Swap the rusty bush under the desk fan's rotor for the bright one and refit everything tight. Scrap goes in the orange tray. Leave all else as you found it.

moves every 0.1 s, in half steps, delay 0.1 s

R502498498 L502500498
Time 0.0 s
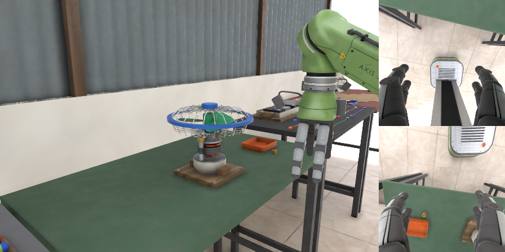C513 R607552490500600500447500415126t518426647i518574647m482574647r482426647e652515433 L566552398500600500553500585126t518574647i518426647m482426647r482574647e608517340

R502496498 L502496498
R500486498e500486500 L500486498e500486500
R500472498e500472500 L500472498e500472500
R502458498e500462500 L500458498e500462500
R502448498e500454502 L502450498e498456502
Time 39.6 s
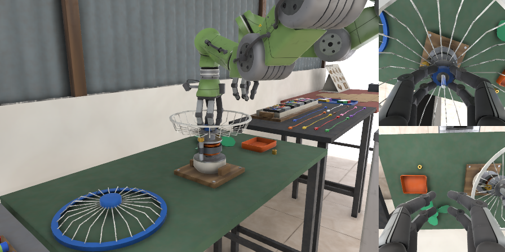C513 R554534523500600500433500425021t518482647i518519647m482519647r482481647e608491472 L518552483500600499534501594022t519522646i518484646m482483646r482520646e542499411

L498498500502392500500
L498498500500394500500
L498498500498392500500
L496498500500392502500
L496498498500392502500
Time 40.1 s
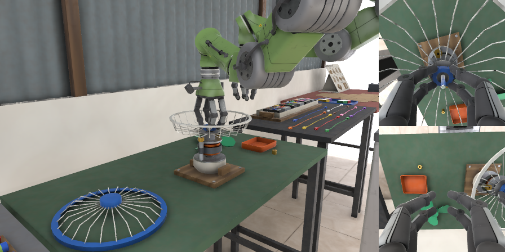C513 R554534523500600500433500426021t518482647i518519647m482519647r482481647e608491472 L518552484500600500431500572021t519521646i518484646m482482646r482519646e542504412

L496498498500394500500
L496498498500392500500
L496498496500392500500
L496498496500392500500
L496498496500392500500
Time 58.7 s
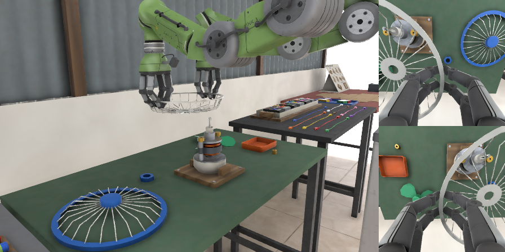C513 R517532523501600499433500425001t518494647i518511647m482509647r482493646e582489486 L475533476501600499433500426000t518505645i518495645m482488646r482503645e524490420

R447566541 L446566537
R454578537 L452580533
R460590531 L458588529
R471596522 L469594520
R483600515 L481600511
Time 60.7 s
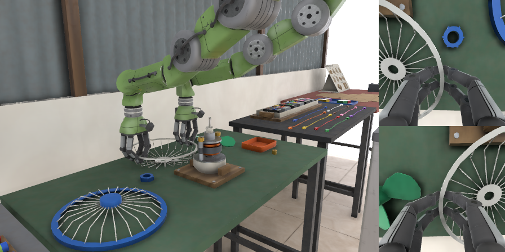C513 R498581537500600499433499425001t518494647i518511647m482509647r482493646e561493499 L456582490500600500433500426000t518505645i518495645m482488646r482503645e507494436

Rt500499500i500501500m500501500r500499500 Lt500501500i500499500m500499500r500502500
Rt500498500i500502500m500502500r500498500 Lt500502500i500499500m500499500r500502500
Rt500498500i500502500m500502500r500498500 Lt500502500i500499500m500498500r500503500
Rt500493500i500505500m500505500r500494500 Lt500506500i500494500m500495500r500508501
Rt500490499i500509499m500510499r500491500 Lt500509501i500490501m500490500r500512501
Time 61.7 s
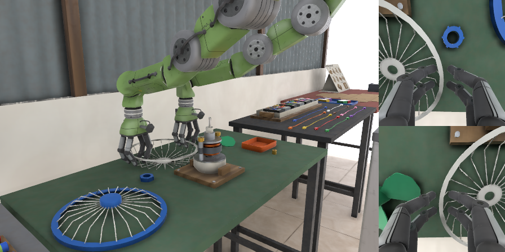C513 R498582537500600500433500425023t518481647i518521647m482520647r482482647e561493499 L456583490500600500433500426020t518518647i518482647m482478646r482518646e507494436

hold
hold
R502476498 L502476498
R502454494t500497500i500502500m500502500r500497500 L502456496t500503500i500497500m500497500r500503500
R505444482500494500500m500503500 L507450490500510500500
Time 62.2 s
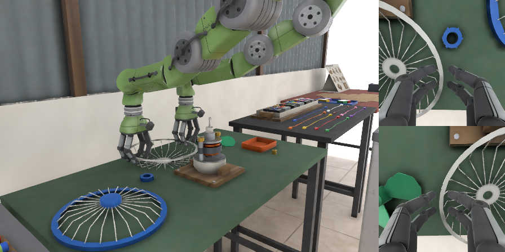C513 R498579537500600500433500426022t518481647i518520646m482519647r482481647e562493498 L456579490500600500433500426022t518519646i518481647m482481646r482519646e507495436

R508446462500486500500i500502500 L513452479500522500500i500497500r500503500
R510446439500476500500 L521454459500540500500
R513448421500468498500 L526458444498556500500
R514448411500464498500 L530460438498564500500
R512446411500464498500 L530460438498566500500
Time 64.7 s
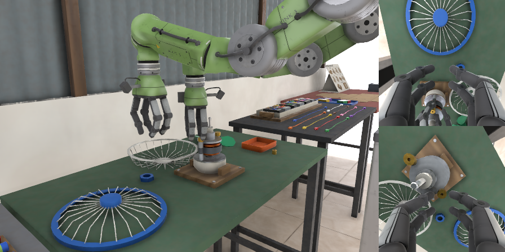C513 R506557476500600500514500401027t518478647i518522647m482522647r482478647e583501470 L476546448500600499426500567028t518522646i518478647m482478646r482522647e536495402

R504506498r500505500
R502502498500500502500t500506500i500495500m500494500r500505500
Rt500506500i500495500m500494500r500505500
Rt500501500i500499500m500494500r500505500
Rm500494500r500505500
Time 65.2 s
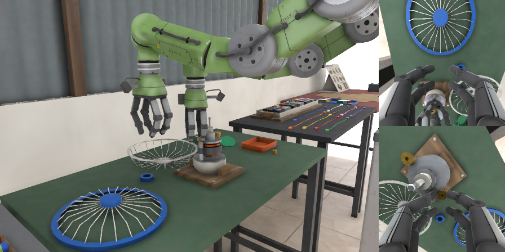C513 R506558475500600500514500401016t518485648i518517647m482514647r482485647e583501470 L476546448500600499426500567028t518522646i518478647m482478646r482522647e536495402

Rm500494500r500505500
Rm500494500r500505500
Rm500495500r500505500
Rr500505500
Rt500517493i500478491m500480489r500520490
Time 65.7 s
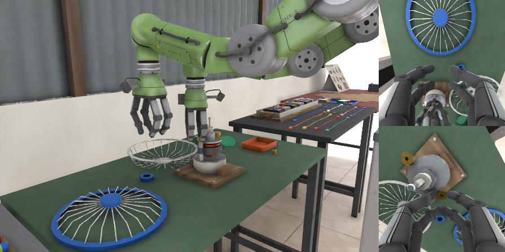C513 R506559475500600500514500401017t518484647i518517647m482506648r482492647e583501470 L476546448500600499426500567028t518522646i518478647m482478646r482522647e536495402

Rt500527486i500465480m500467476r500532478
R502498500t500522489i500471485m500472482r500526483
Rt500524487i500468482m500469479r500529480
Rt500528485i500463478m500465475r500534476
Rt500522489i500470484m500471481r500528482
Rt500527485i500463478m500465475r500534476
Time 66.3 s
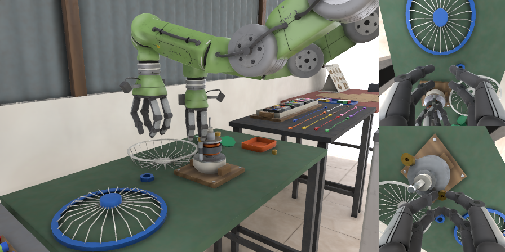C513 R507559476500600500514500401012t518487646i518515646m482504646r482495646e583501470 L476546448500600499426500567028t518522646i518478647m482478646r482522647e536495402

Rt500530482i500459473m500461469r500538471
Rt500533479i500455467m500457463r500542465
Rt499536475i500451461m500454457r500545459
Rt499539472i500448456m500452451r500548453
R498496498500498500500
R498496496500486500500
R498496494500472502500m500452452
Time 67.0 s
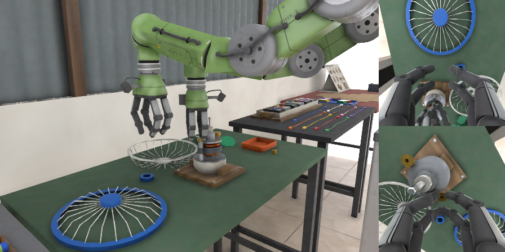C513 R507559476500600500515500401009t519488645i518514646m482503645r482495645e584501470 L476546448500600499426500567028t518522646i518478647m482478646r482522647e536495402

R499496492500464502500
R499496492502462500500
R499496492502462500500
R499496492500462500500
R501496492500462500500
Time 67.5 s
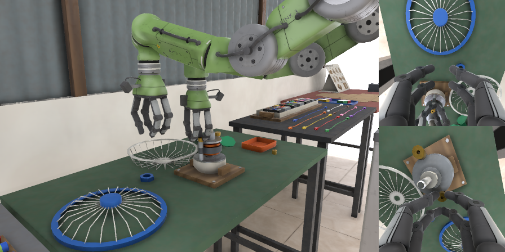C513 R508559475500600500544500410009t519488645i518513645m482503645r482495645e584501469 L476546448500600499426500567028t518522646i518478647m482478646r482522647e536495402

R501496490500462502500
R501496490500462502500
R501496490500462500500e502490498
R503496490500462500500e500488498 Le500498500
R503496490498462500500
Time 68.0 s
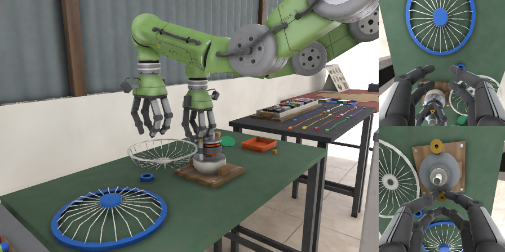C513 R508559474500600501572500430009t519488645i518513645m482503645r482495645e585500469 L476546448500600499426500567028t518522646i518478647m482478646r482522647e536495402

R503496490498462500500
R505496490500462500500
R505496490500462502500
R507496490500462500500
R507496490500462500500
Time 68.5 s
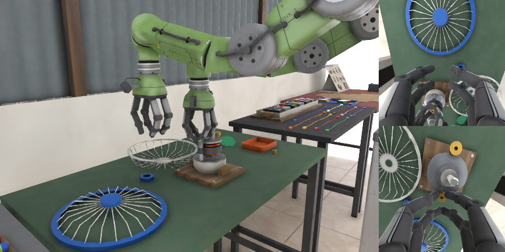C513 R509559473500600500591500459008t519488645i518513645m482503645r482495645e586498469 L476546448500600499426500567028t518522646i518478647m482478646r482522647e537495402

R507498490500462500500t500532480i501456468m500458464r500542466
R509502489498462500500t500509496i500481491m500481489r500519490
R509504489498464498500t500495502i500501500m500500501r500500501
R507504490498476498500t499494502i500503501m500501500r500499500
Rt499494501m500501499r500499499
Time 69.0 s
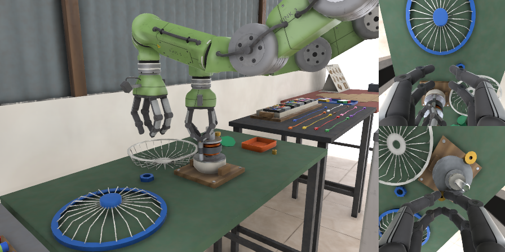C513 R510558473499600501600501492003t520492644i518511645m482505646r482494646e588497468 L476546448500600499426500567028t518522646i518478647m482478646r482522647e537495402

Rt499494502i500504501m500501499r500499499
R504506496498498500500t499491502i500507501m500505500r500495500
Rt499485502i500512500m500514500r500487500
Rt499484502i500512501m500514501r500488501 L502498500
Rt500492501i500505501r500491501
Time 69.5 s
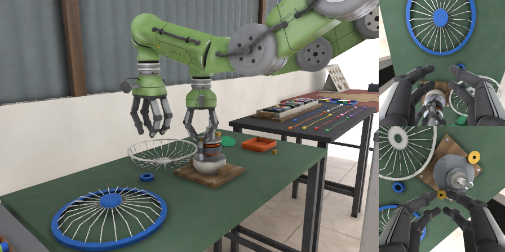C513 R511558472500600500600500497022t519481646i518519646m482511646r482487646e588497468 L476546448500600499426500567028t518522646i518478647m482478646r482522647e536495402

Rt500501500i500499500m500505500
R502500500t500505500r500498500
Rt500505500
hold
hold
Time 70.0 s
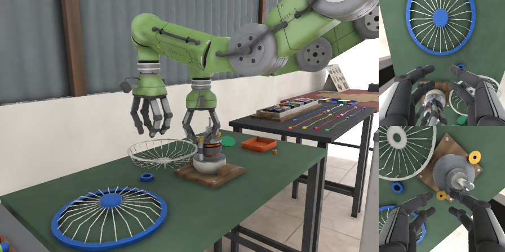C513 R511559472500600500600500497029t518477647i518523646m482522646r482479647e588497468 L476546448500600499426500567028t518522646i518478647m482478646r482522647e536495402

hold
R504476500
R504450502
R510428507500504500500
R517416515500506500500 L508498505500502500500
R532428534500512498500 L536492526500512500500
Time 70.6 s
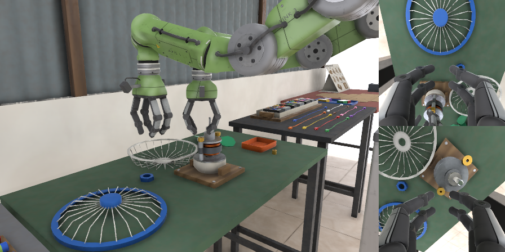C513 R511549473499600500600501496029t518478647i518523646m482522646r482478647e589494469 L476546448500600499426500567028t518522646i518478647m482478646r482522647e536495402

R547452553500520498500 L567484552500524500500
R560476570500526498500 L582482563500530500500
R569494581500530498500 L584480566502530500500
R571504585500532500500 L584482566502530500500
R571510583500532500500 L582482565500530498500
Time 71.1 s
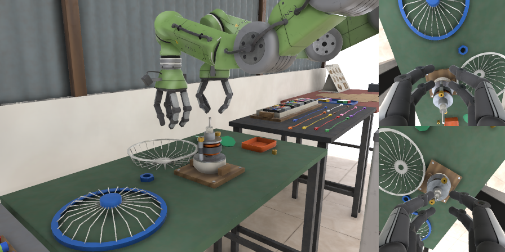C513 R524538488500600500597500477029t518478647i518523646m482522646r482478647e598491471 L492543461500600500441500581028t518522646i518478647m482478646r482522647e540494403

R569516581502532498500 L580484565500530498500
R569520581502532498500 L580486563500530498500
R571520583500532498500 L582490563502530498500
R571520583500532498500 L582496565502528498500
R569518583502530498500 L578504561500528500500
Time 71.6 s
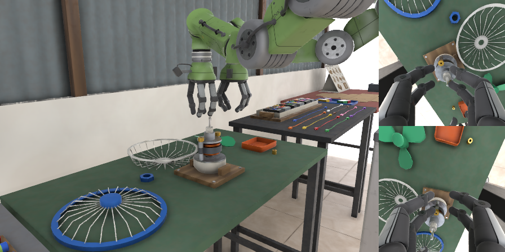C513 R542542510499600499586500449029t518478647i518523646m482522646r482478647e607493471 L513539479500600499466501594028t518522646i518478647m482478646r482522647e541492409

R565518574502528498500 L571516557500526500500e508498537
R541510547502518498500e504494502 L553542542502520498500
R515504515e502490500 L533562524502512498500
L513554509
L502532500
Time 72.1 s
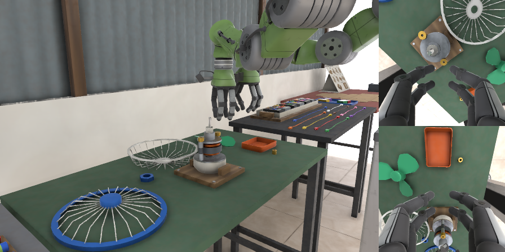C513 R555546525500600500575500434029t518478647i518523646m482522646r482478647e609493471 L530549492499600498486502599028t518522646i518478647m482478646r482522647e543496418

L500514498
L500510496
hold
L500500498
hold
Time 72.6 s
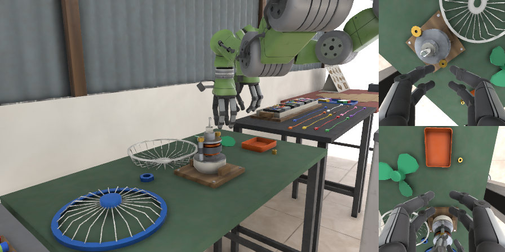C513 R555546525500600500575500434029t518478647i518523646m482522646r482478647e609493471 L530552492500600499486501599028t518522646i518478647m482478646r482522647e543497417

hold
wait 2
R498500496 L498500498
hold
hold
R500498498
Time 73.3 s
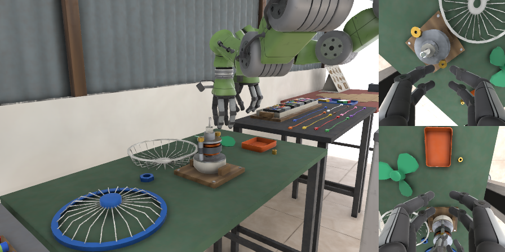C513 R554546525500600500575500434029t518478647i518523646m482522646r482478647e609493471 L530552492500600499486501599028t518522646i518478647m482478646r482522647e543497417

hold
L500502498
L500518498
L500534500502500500500
L500528500
L500516498t500498500i500503500m500502500r500497500
L500508496t500496500i500505500m500505500r500495500
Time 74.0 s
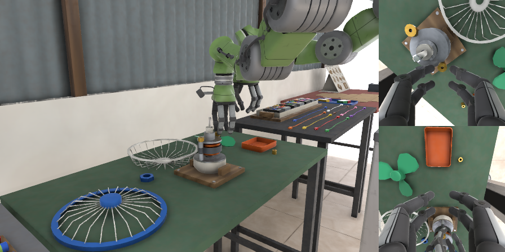C513 R554546525500600500575500434029t518478647i518523646m482522646r482478647e609493472 L530558493500600500486500599028t518522646i518478647m482478646r482522647e543499417

L502506496t500496500i500505500
Lt500496500i500505500m500505500r500495500
Lt500496500i500505500m500505500r500495500
Lt500501500i500505500m500505500r500495500
Lt500501500i500501500m500505500r500495500
